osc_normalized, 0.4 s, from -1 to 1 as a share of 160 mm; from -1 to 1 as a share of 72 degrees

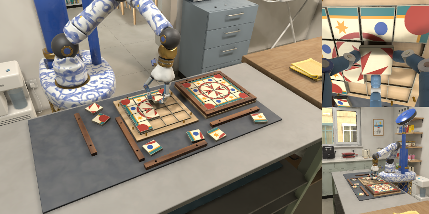R 402 280 61, 0 -18 -98, 51 85 -15, 49, tips 0 -35 147, 32 20 147, -21 13 146. Base. Camera 1181 -119 680, -70 37 -61, 46 89 1

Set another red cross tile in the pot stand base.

[0.015, -0.015, -0.067, -0.001, 0.016, -0.007, 0.53, 0.000, 0.000, 0.000, 0.000, 0.000, 0.000, 0.000, 0.000, 0.000, 0.000, 0.000, 0.000]
